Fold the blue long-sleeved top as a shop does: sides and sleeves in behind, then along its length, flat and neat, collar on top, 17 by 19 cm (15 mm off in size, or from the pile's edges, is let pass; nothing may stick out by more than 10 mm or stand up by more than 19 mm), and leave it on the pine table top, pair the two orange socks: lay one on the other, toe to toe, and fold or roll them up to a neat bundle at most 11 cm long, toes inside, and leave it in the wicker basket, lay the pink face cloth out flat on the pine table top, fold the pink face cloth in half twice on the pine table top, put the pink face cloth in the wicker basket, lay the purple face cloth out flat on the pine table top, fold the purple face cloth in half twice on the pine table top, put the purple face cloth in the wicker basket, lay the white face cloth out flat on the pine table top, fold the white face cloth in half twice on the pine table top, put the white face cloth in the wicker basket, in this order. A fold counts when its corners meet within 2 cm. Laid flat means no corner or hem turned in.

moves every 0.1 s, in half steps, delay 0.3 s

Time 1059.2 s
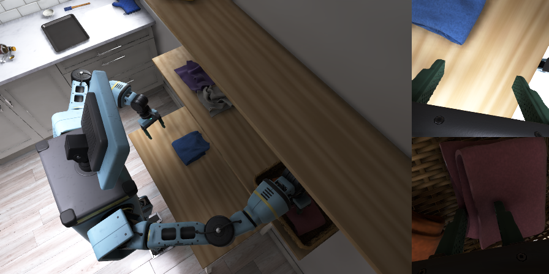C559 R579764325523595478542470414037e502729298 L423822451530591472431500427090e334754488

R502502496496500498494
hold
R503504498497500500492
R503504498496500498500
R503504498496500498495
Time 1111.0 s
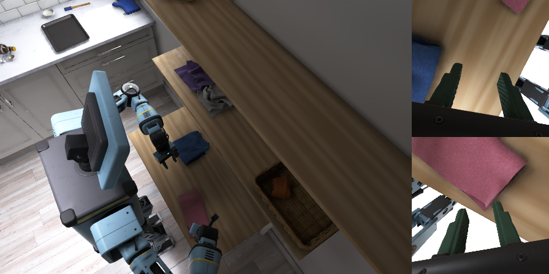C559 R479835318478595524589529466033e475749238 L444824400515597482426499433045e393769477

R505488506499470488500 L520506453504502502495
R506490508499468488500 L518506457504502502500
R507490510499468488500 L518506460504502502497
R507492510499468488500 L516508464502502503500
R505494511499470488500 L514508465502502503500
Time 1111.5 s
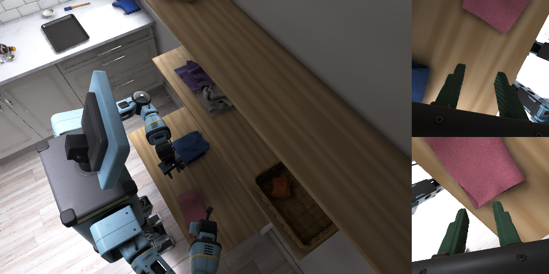C559 R481831320482597517598519495033e477749240 L450825387512598485424499435040e407772465

R507494512501470487500 L512506469504502502500
R505494514499468488500e517492517 L511506475504502502495
R505496514499468488500 L511508477502502503500
R506498515500472490500 L509508481502500503500
R501502509501484494500
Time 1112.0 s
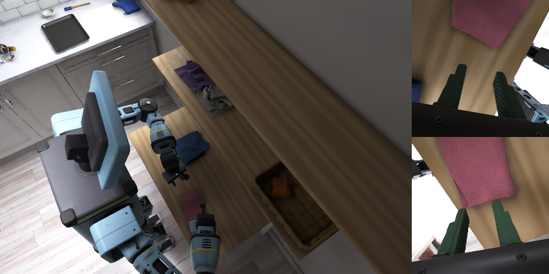C559 R483829323489599512597507524033e481749244 L454827377509599488423499436032e416773455

R501500502500494497500 L500500497
R500500500
hold
hold
hold
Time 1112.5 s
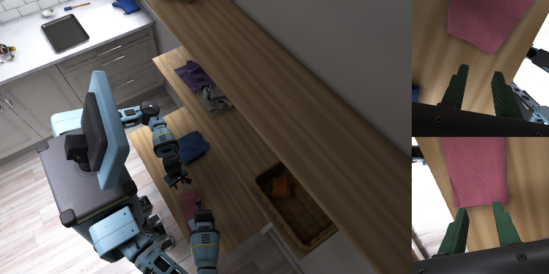C559 R483829325494599511591502541033e484748247 L455829374507599490423499436032e419774450

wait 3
R496502488503488498500 L499502496500502500500
R490504480505474494500 L499504491499504498500
R488504477509470491500 L497504490499504498500
R487506479509470491500 L497506492499504498500
R490508483509470491500 L498510494499504498500
R492510486509470491500 L498512494499504498500
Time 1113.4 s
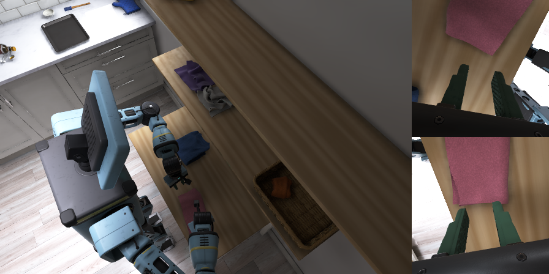C559 R482829323495599512587499549033e482748244 L455829373507599489422499437032e419774450

R491512487509470491500 L498514494499504498500
R491514487507470490500 L497516492497504500500
R492516489507470490500 L500516493497504500500
R493516490507470492500 L499518496499502498500
R492516493507470492500 L498520494498502497500e502506499
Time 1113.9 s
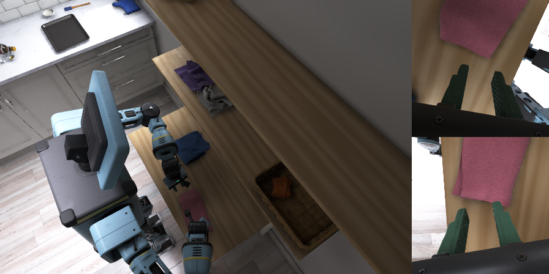C559 R480832318498598519568487572033e474748237 L455832371508599488420499440032e419776449

R492520493509470491500 L498520494498504497500
R494520495509470491500 L498520494499504498500
R496518495509470491500 L500522493499504498500
R495522496509470491500 L498526494499504498500
R494522499509470491500 L499524496499504498500
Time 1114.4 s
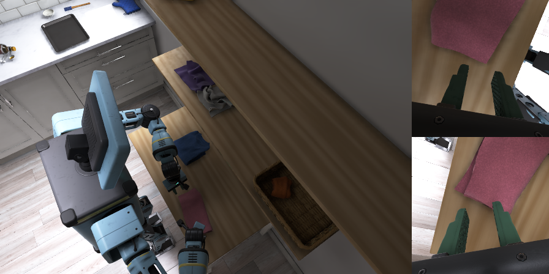C559 R477837316500597526543477587033e470749233 L454837369509598485418499443032e418778449

R496522498509470491500 L499524496499504498500
R497522500509470491500 L498526494499504498500
R496524501507472492500 L500526493
R498524501507474492500 L501526494498502497500
R498526504504484495500 L499530496
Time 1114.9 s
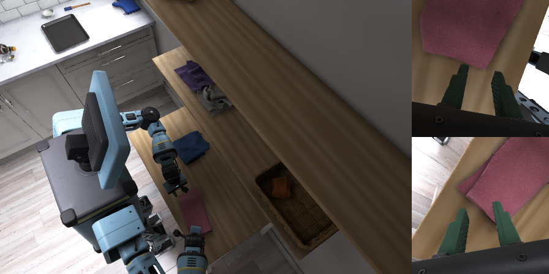C559 R476842315499594533514467593033e468749232 L454844368510598484416500446032e417781447

R498532507 L498534497
R498536511 L499538496
R498534511 L500538497
R499520508 L500524500
R500506503 L500508500
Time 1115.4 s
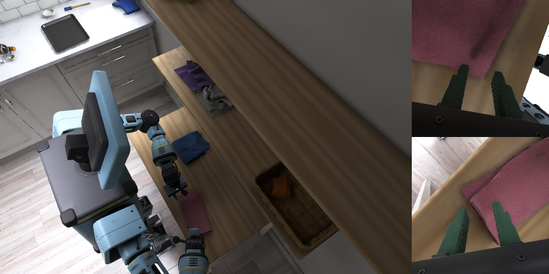C559 R475850316498593537495463593033e472752235 L454852366512598483415501447032e416786446

hold
hold
R502498499 L501504502500500503497
R502494499 L501504502500500503493
R501492502 L501506502
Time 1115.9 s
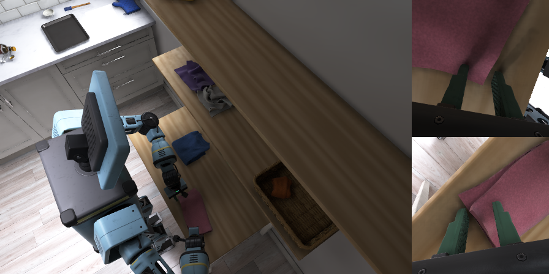C559 R475855318498593537495463593033e475754238 L454857366512598483415501447032e415788444

R501494502500498500494 L501506502500500500496
L502504503
R501500502500500500489 L502504503498500501495
R500502503
R499502506500500500494 L502506503501500502496
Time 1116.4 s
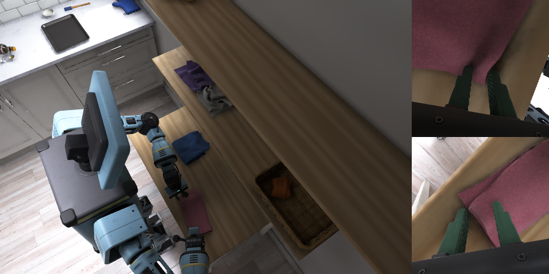C559 R475853318497593537494463593033e475754238 L455856366512598483415501447021e415788444

L505506504
R500500503500500500495 L504506502500500500497
R500502503 L505506504
R501502504500500500497 L504506505498500501497
hold
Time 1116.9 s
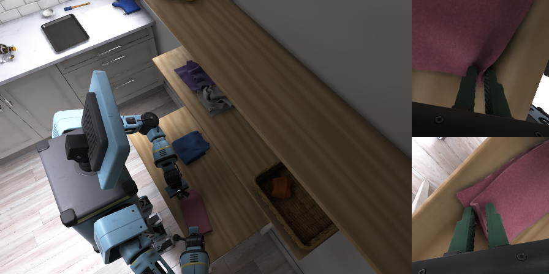C559 R475854318497593537494463593016e475754239 L455856366511598483415500448013e415788444

R502500503500500500495 L504506505
R501502504
L505506506
L504506505
R501500502
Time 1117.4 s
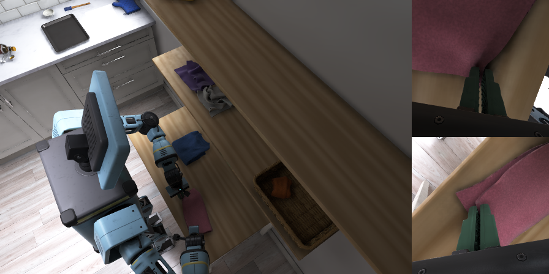C559 R475854319497593537494463593003e476754239 L456856367511598482415500448005e415788445

hold
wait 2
R505478504504506505500 L502480506499500498500
R509456509505512511500 L500454507498500497500
R510448510504514512500 L499440508496500498495e503470525
R507448510504514512500 L495440506494500499500e502470526
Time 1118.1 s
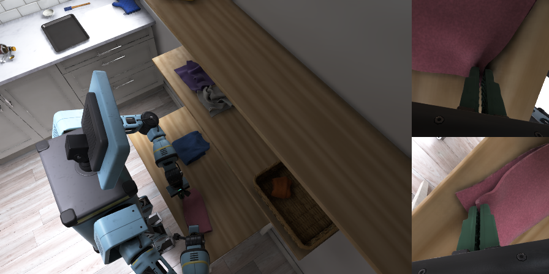C559 R475854320497593537494463593003e477755240 L457856367511598482415500448005e415787445

R507448510505516514500 L496442508493500498500e496474528
R508448511504516519500 L493442508492500496500e493476528
R505446516503516520500 L494442509490500497500
R503446518503516520500 L493442510492500499500
R503446518504516519500 L491442511492500499500
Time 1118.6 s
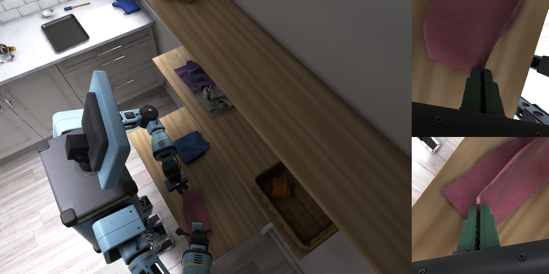C559 R477841322493591541511459591003e471750235 L456842369514596477415500448003e415781451

R505444516504516522500 L491442511490500497500
R502444513502516523500 L493442510489500498500
R499444513501516522500 L493442508490502500500
R498442511498516524500 L492442506488502501500
R498444507496514528500 L494442505488502501500
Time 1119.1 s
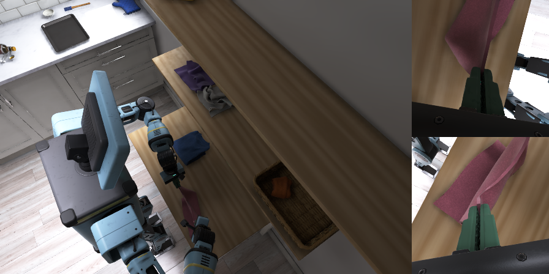C559 R478825327482587546532461586003e469748233 L454825372517594469415498448003e412775460

R499442506496514528500 L494442505487500502500
R498440507496514528500 L492442503487502502500
R496440505497514527500 L494442502488502501500
R497444502496512525500 L496444501490502503500
R498466501497508517500 L496466501492500503500
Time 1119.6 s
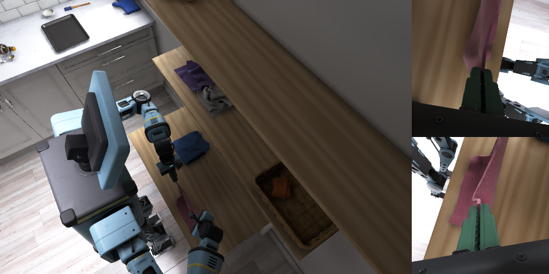C559 R478809329469582548553473581003e469746233 L451809374516590459414492449003e408769466

hold
L500500500
hold
hold
hold
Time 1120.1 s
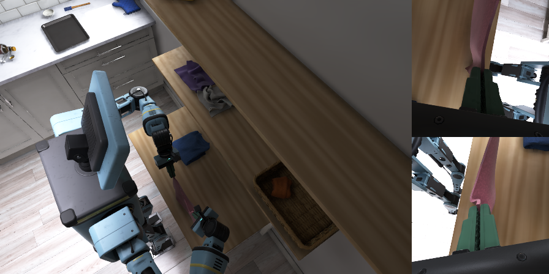C559 R477798330459576550564485576003e469745233 L450798375515587452414487451003e407766468

hold
hold
hold
hold
hold
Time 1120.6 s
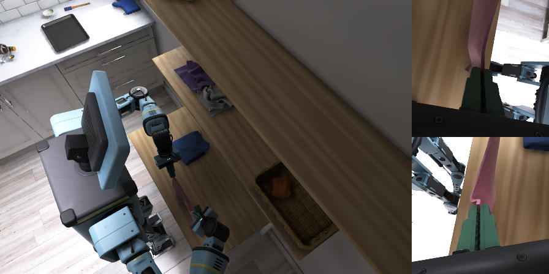C559 R477798330459577550563485576003e469745233 L450798375515587452414487451003e407766468

hold
hold
hold
hold
hold
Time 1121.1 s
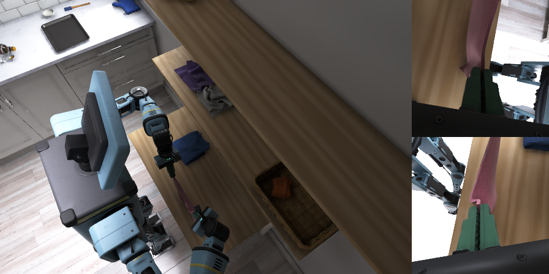C559 R477798330459577550563485576003e469745233 L450798375515587452414487451003e407766468

hold
hold
hold
hold
hold
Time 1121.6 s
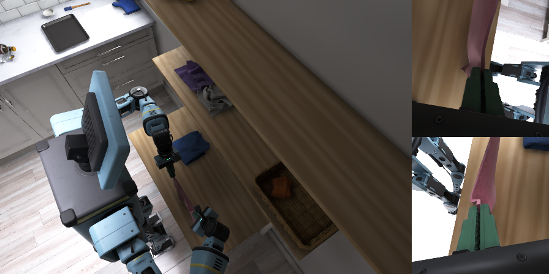C559 R477798330459577550563485576003e469745233 L450798375515587452414487451003e407766468

hold
hold
hold
hold
hold
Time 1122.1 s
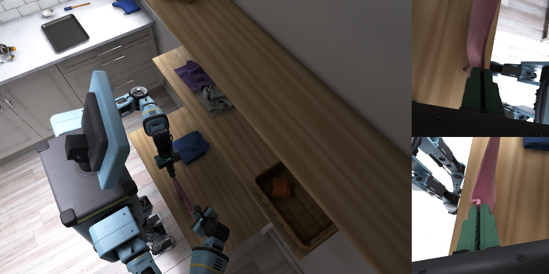C559 R477798330459577550563485576003e469745233 L450798375515587452414487451003e407766468

hold
hold
hold
hold
hold
